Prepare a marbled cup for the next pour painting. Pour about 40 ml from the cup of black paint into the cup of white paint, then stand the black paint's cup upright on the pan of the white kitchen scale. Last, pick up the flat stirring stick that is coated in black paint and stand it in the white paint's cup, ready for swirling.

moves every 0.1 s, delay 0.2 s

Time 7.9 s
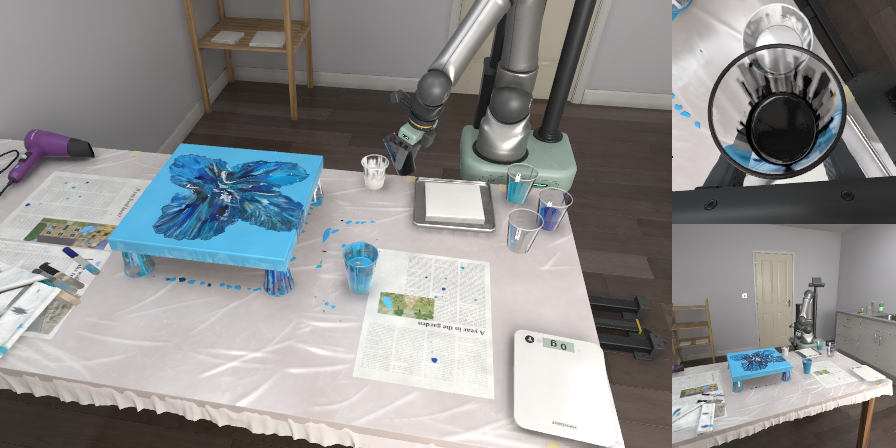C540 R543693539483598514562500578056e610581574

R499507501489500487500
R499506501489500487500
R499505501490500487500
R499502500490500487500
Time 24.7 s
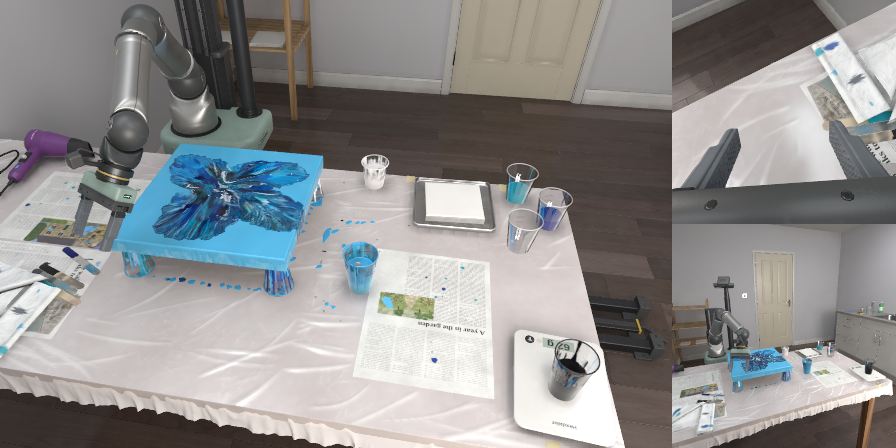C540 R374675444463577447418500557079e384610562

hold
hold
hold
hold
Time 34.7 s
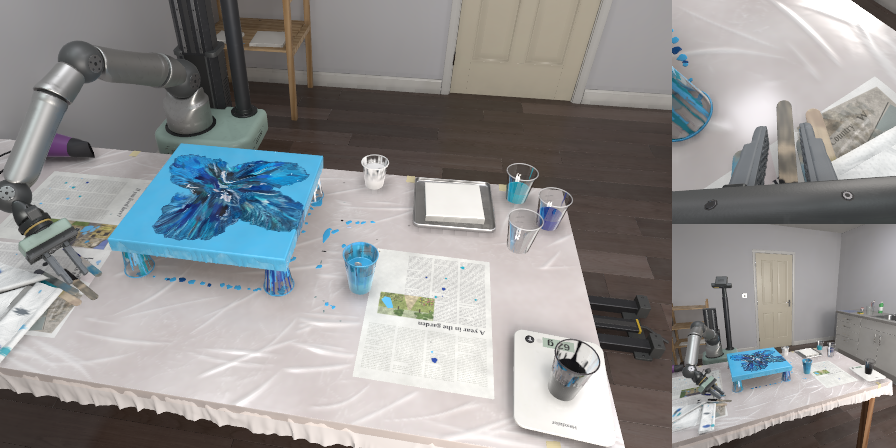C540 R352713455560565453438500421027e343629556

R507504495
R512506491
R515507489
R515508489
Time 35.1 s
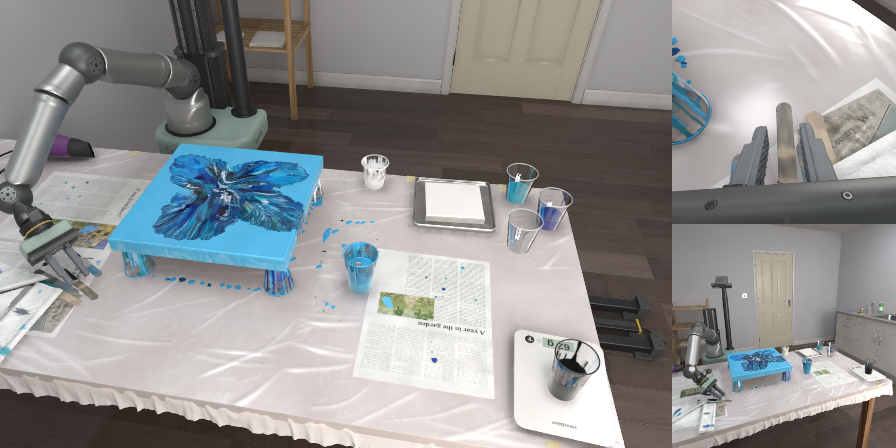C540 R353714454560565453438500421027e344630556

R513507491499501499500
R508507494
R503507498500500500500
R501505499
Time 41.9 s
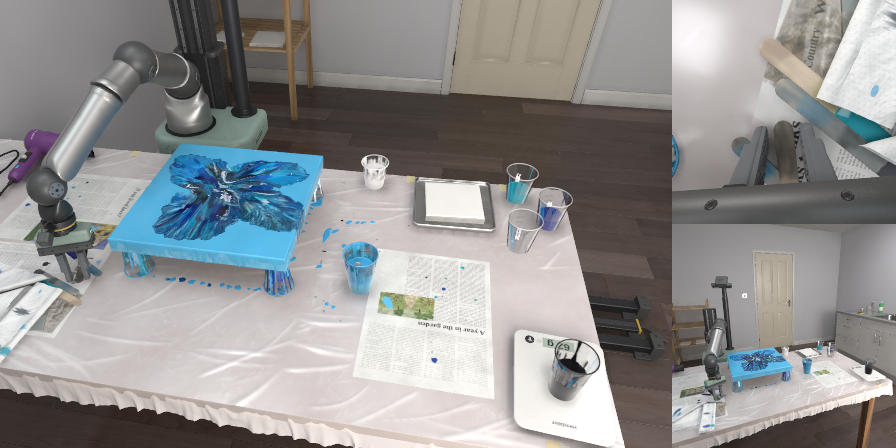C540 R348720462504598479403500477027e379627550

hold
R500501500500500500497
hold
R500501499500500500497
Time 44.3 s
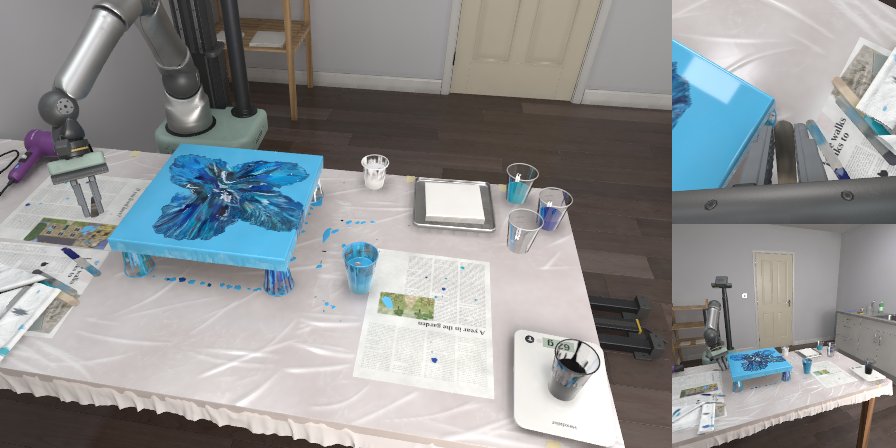C540 R370680475523587457411500454017e381593583

R549480516497490497500
R549480517497489497500
R548480517496489497500
R549480516496489497500
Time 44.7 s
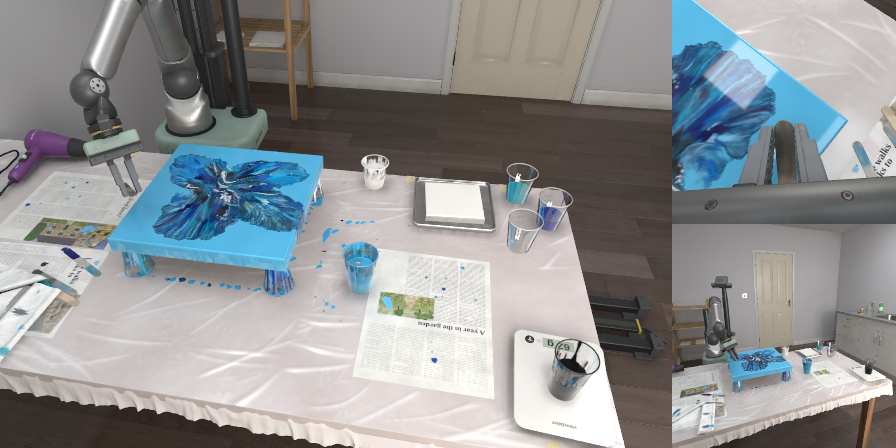C540 R389672482531584456419500442017e383589591

R549480516497489496500
R549481517497490496500
R549482518497490496500
R550485518497489496500
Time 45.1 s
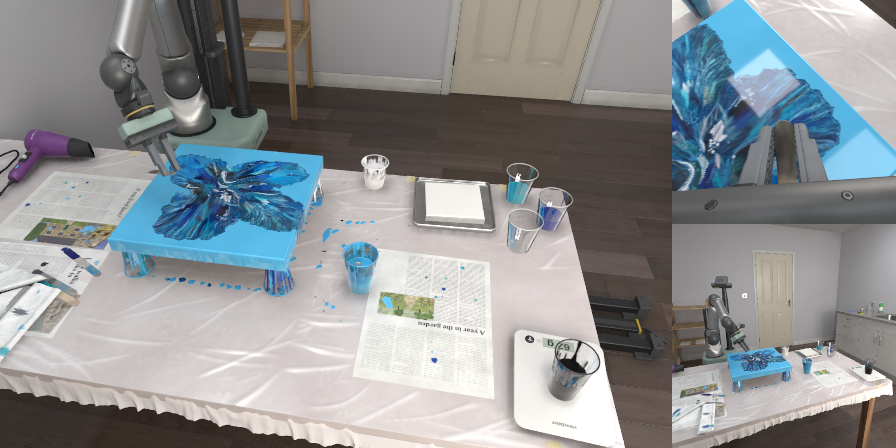C540 R410663489542580457429500429017e384586599

R550489517497489496500
R551494518497489496500
R551497518497489495500
R551499518498489495500
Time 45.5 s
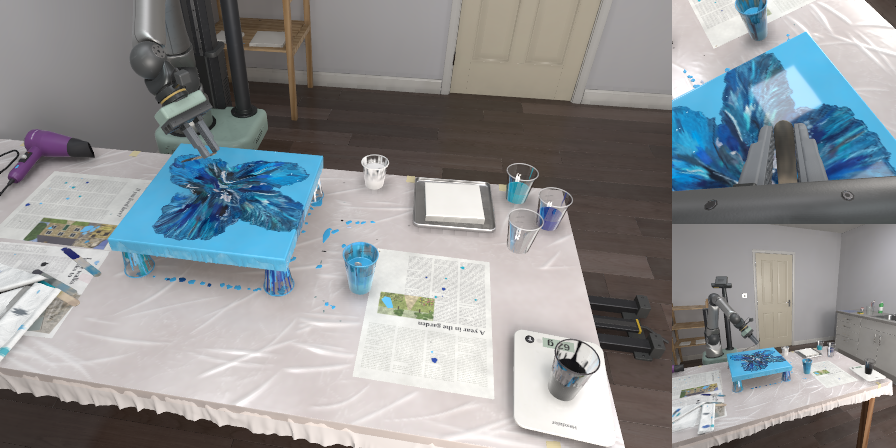C540 R433657497553575461442500419017e386584604

R552500519498488495500
R553500519498488495500
R552501519498489495500
R552501520498489495500
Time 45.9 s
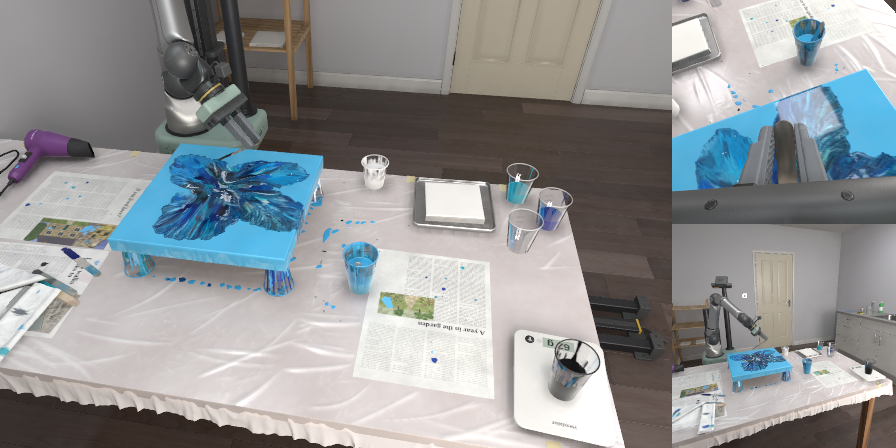C540 R456656505565570469457500410017e389585603

R551501520498489495500
R551501519499489495500
R551500519499489495500
R550500519499489495500
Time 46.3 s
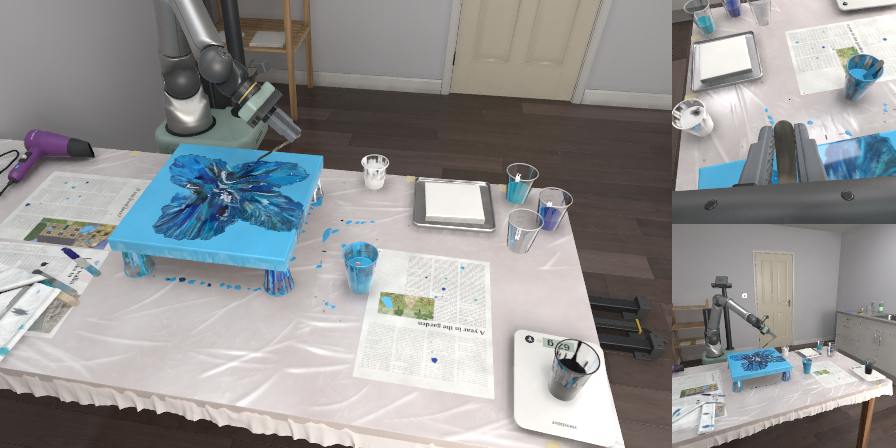C540 R481656514575563480474500403017e395588598

R548500519499489495500
R541501516499491495500
R532501513500493496500
R521500508500495497500
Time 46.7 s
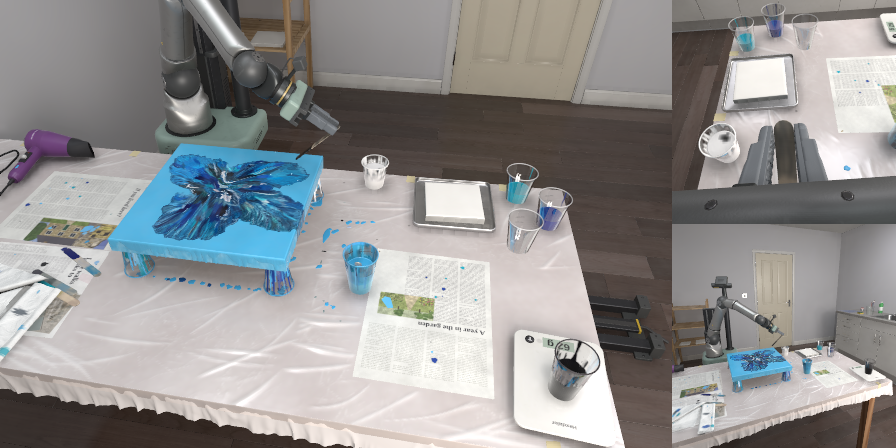C540 R501656521581558491489500401017e401591593

R513500505500497498500
R506500503
hold
hold
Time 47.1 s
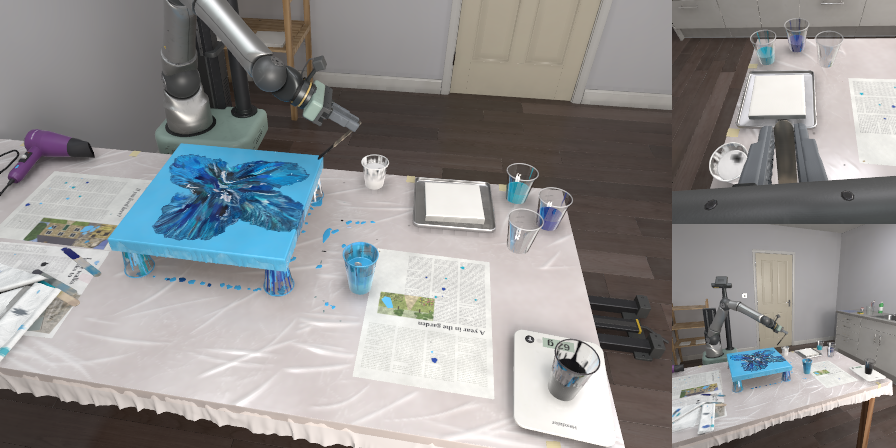C540 R511657525584554497497500400017e404594589

hold
R503500503500500499500
R508501507500500498500
R514503514500500497500
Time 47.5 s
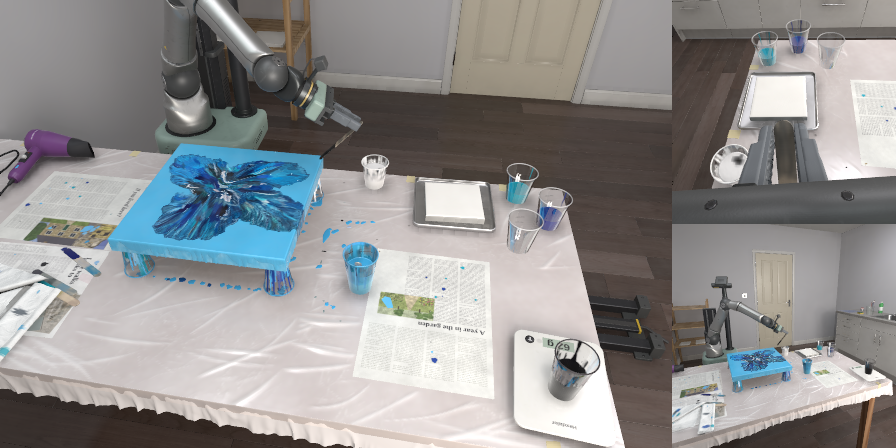C540 R512657525584554497497500400017e405594589

R520505520500500495500e506501503
R525505525500500493500
R529506528500500492500
R530506529500500492500
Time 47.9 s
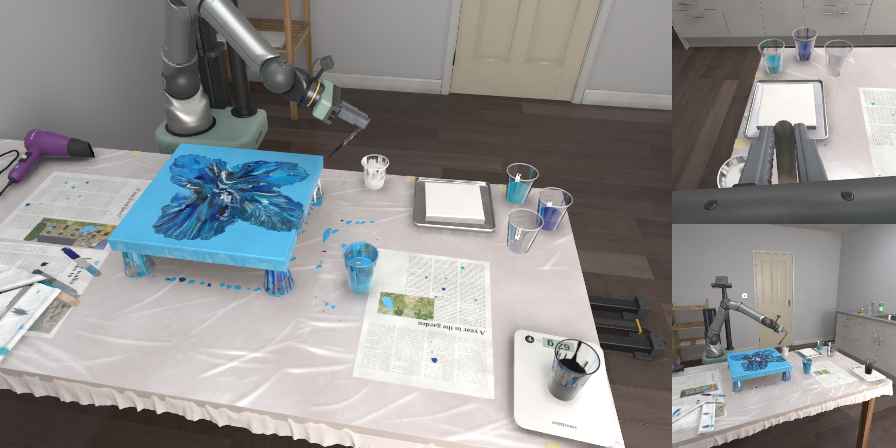C540 R519658533587549498497500400017e407595590

R529506529500500492500
R527507527499500493500
R525509524499500493500
R520514520500500494500
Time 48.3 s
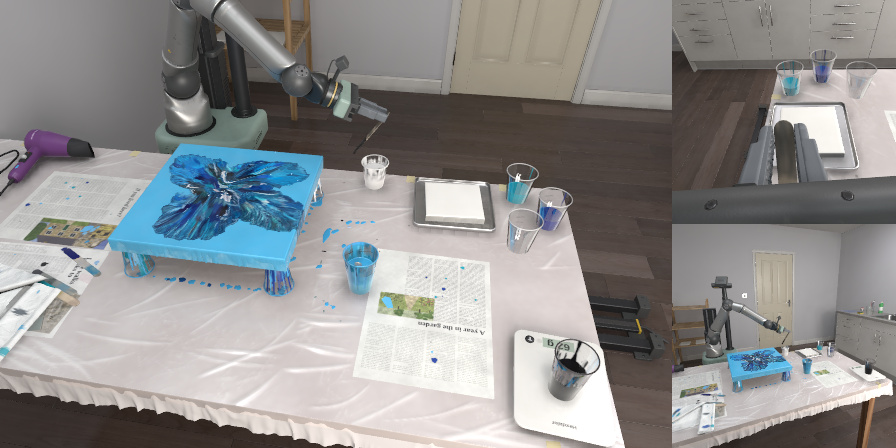C540 R532661545593538497497500400017e410597588

R512520513500500496500
R505525507
R500528502
R498530500
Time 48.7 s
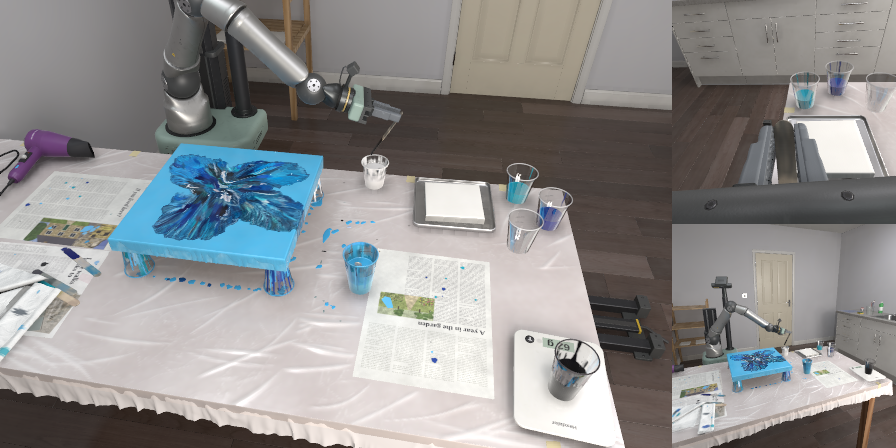C540 R539667552595531497497500400017e414600586

R498528500
R499524500
R498521500
R499518500
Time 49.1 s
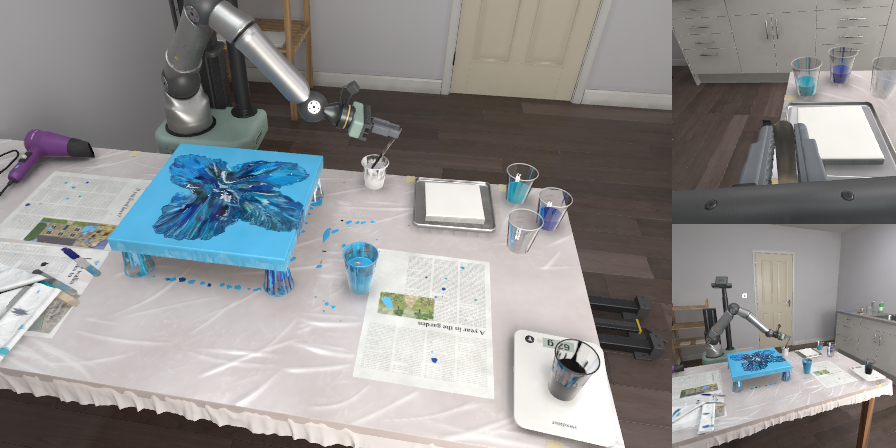C540 R539681553595531497497500400017e419606582

R499514500
R499511500
R499509500
R500507500
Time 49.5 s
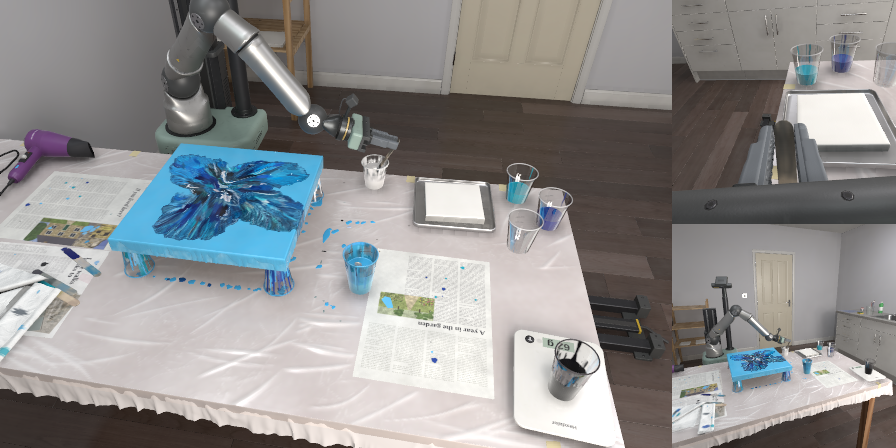C540 R539687553595531497497500400017e421608581

R500504500
hold
hold
hold
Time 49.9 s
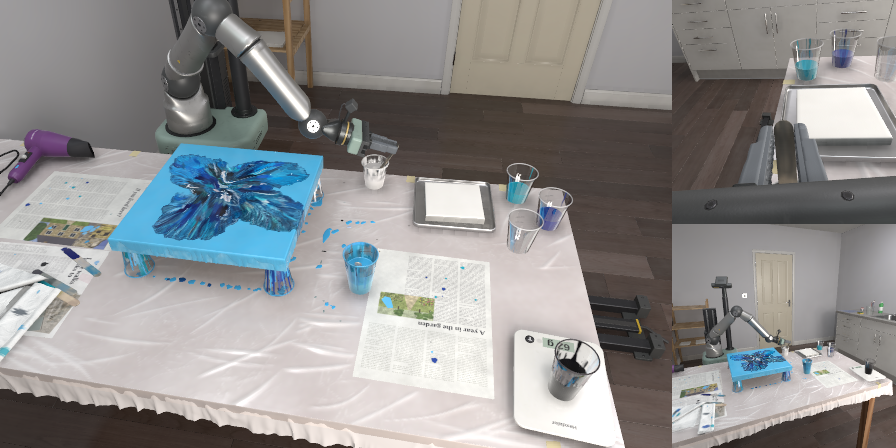C540 R539690553595531497497500400017e422609580

hold
R500501499500500500526
hold
hold
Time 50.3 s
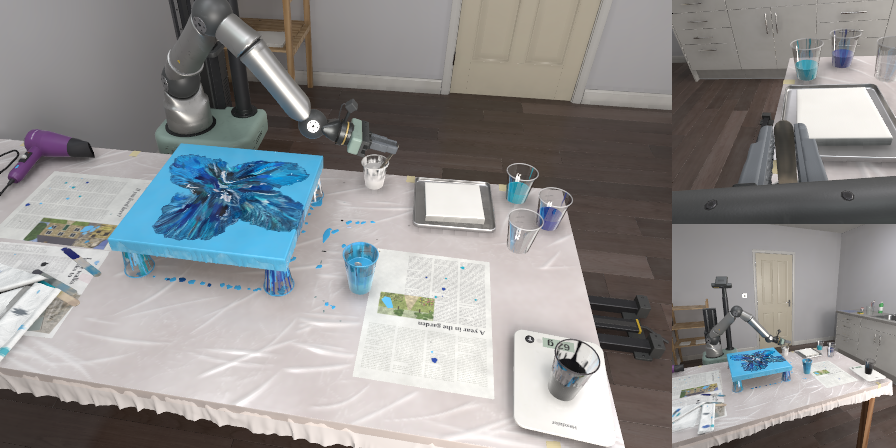C540 R539690553595531497497500400017e422609580

hold
R499499500
R496497501
R492495501
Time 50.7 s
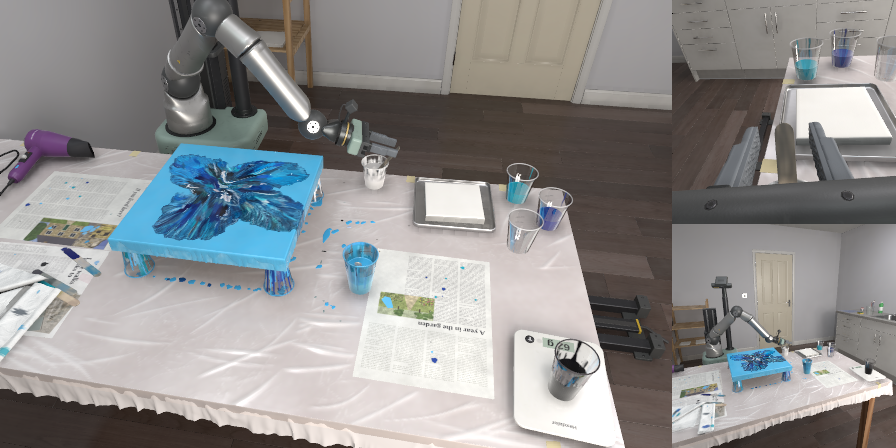C540 R539691553595531497497500400043e423610579

R486493500
R481491500
R478486501500500502500
R476482501500500505500
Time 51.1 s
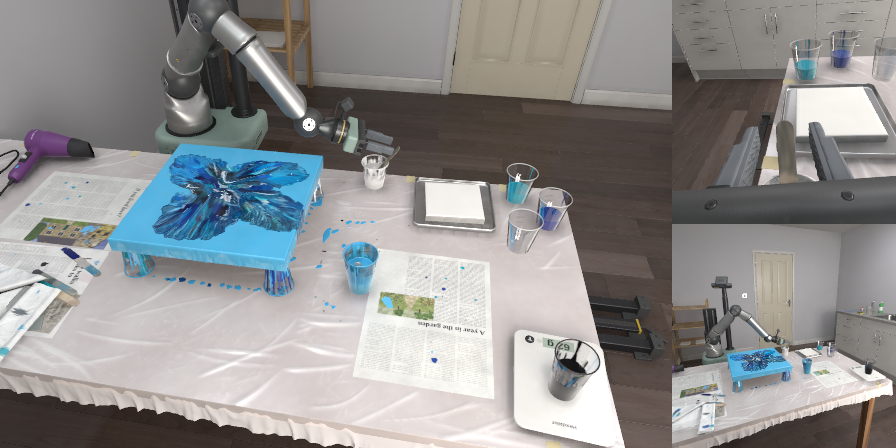C540 R535689553595531497497499400043e420607581

R473476501500500508500
R471473501501499511500
R471472501501499512500
R473475500500500511500
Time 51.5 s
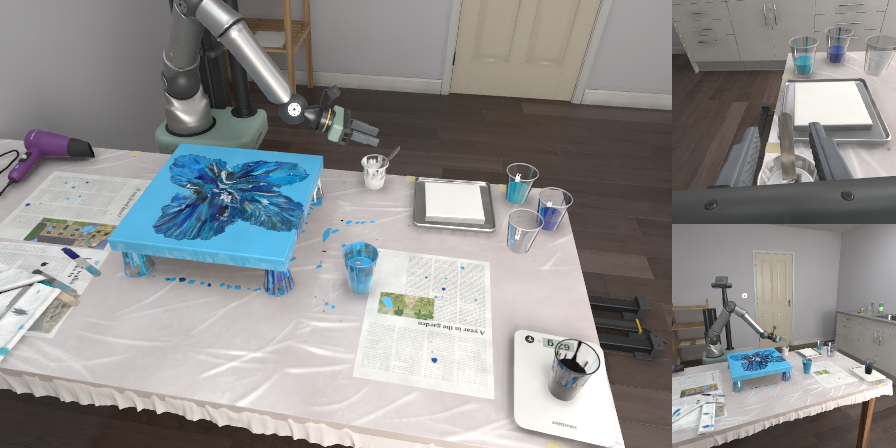C540 R524681553593537497497499400043e410598586

R480482500500501508500
R488489500500500505500
hold
R499499500
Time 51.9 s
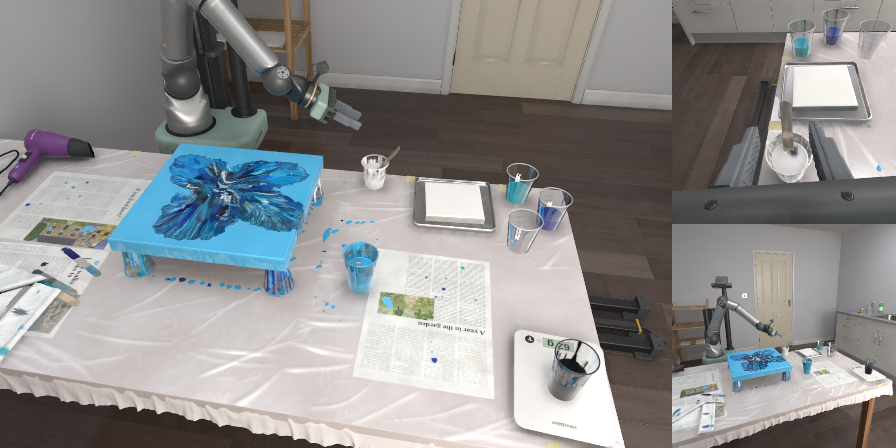C540 R513670554586551497497499400043e400589597

hold
hold
hold
hold
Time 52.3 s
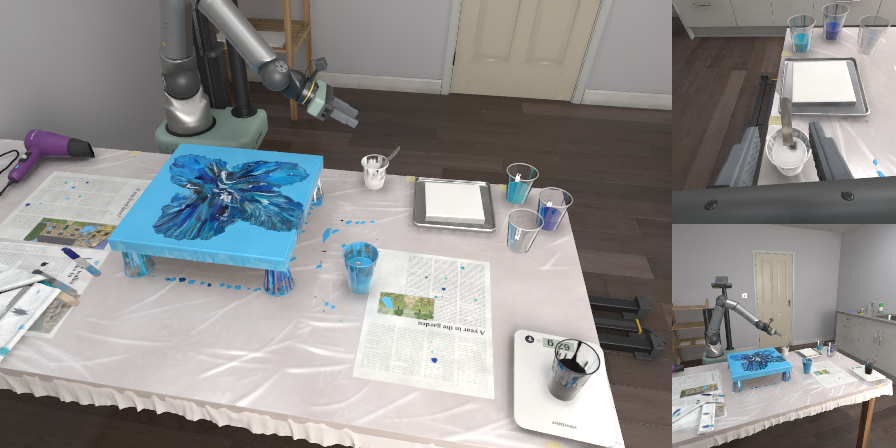C540 R511669554585553498498499400043e399589598

hold
hold
hold
hold
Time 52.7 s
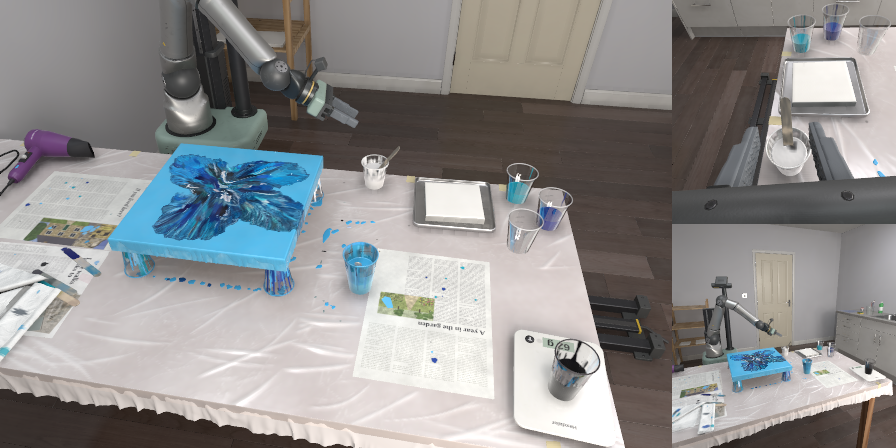C540 R511669554585553498498499400043e399589598

hold
hold
hold
hold
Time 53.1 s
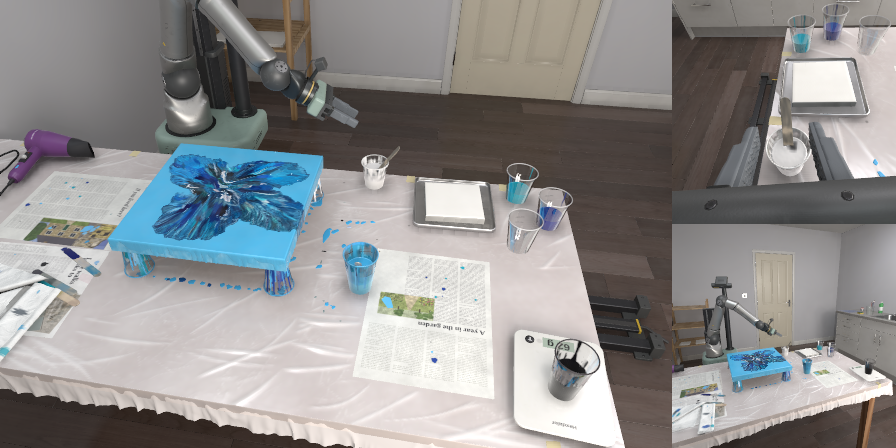C540 R512669554585553498498499400043e399589598

hold
hold
hold
hold
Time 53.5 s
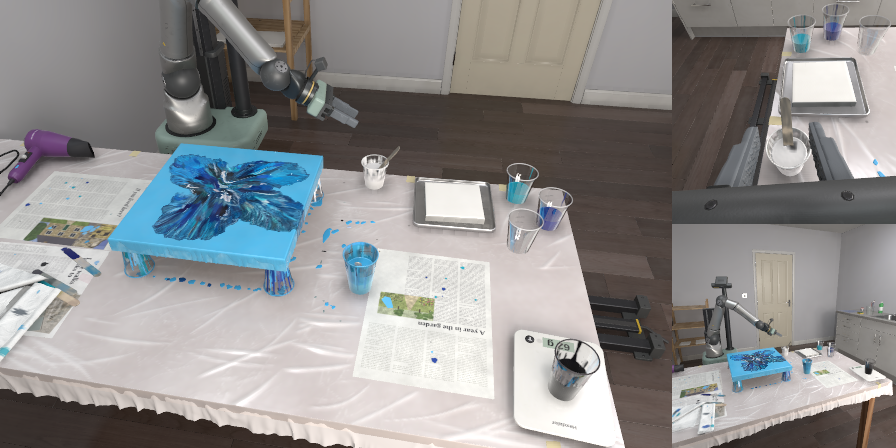C540 R512669554585553498498499400043e399589598

done
